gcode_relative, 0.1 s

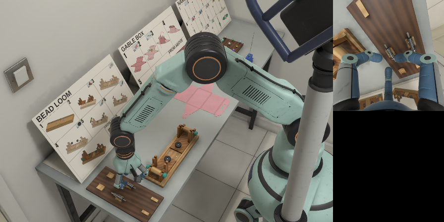R 430 286 48, 0 -1 -100, 86 51 -1, 31, tips 0 -24 133, 20 12 132, -20 12 133. Base. Camera -47 796 1070, 38 -60 -71, -85 -53 0

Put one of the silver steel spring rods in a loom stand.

G91 G1 X-0.1 Y-0.1 Z-8.0 A-0.3 B0.4 C-0.5 S31.1
